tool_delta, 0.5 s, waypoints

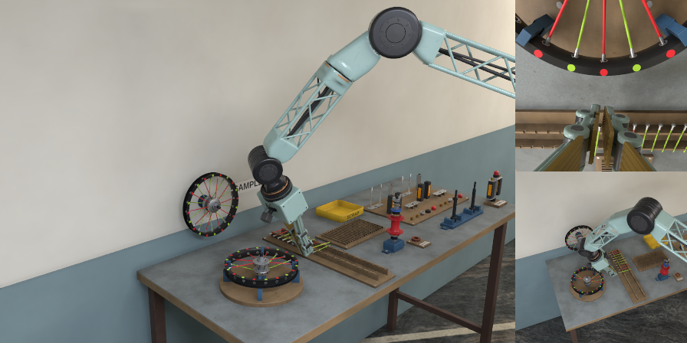R 143 669 1465, 37 88 31, -57 -5 82, 5. Base. Camera 733, 0 28 96, 100 0 0

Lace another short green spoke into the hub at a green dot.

R514572468526514596495 B500500500
